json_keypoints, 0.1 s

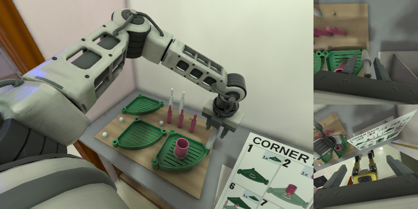R 389 -106 507, 0 0 -100, 0 -100 0, 110. L 489 87 165, 18 -2 -98, -8 -100 0, 46. Base. Head 40 39. Camera 106 55 552, 59 50 -64, 64 -76 0
{"right": {"points": [389.5, -106.4, 626.8, 389.5, -41.3, 506.8, 389.4, -171.3, 506.7]}, "left": {"points": [467.8, 88.6, 283.1, 486.5, 53.8, 165.1, 491.6, 119.4, 164.9]}, "base": [0.0, 0.0, 0.000], "head": [0.700, 0.688]}

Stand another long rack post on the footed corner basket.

{"right": {"points": [389.2, -106.4, 627.0, 389.3, -41.3, 507.1, 389.2, -171.3, 507.0]}, "left": {"points": [467.9, 88.9, 290.1, 486.4, 53.8, 172.2, 491.7, 119.4, 171.9]}, "base": [-0.1, 0.0, 0.000]}
